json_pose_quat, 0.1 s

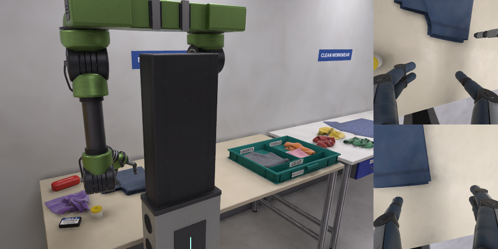R 509 -199 146, 4 -14 -99, 0 -99 14, 126, tips 0 -75 146, 12 74 146, -12 74 147. L 409 24 172, 18 -34 -92, -3 -94 34, 78, tips 0 48 146, 12 -47 147, -12 -47 147. Base. Camera -826 398 815, 83 -49 -28, -51 -86 0
{"right": {"position": [0.509, -0.199, 0.146], "rotation": [0.072, 0.997, 0.000, 0.022], "gripper": 0.126, "thumb": [0.000, -0.075, 0.146], "index": [0.012, 0.074, 0.146], "middle": [-0.012, 0.074, 0.147]}, "left": {"position": [0.409, 0.024, 0.172], "rotation": [0.175, 0.980, 0.001, 0.090], "gripper": 0.078, "thumb": [0.000, 0.048, 0.146], "index": [0.012, -0.047, 0.147], "middle": [-0.012, -0.047, 0.147]}, "base": [0.000, 0.000, 0.000]}

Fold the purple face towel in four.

{"right": {"rotation": [0.071, 0.997, 0.000, 0.022], "index": [0.012, 0.074, 0.147]}, "left": {"rotation": [0.174, 0.981, 0.001, 0.090], "index": [0.012, -0.048, 0.147]}, "base": [0.000, 0.027, 0.000]}
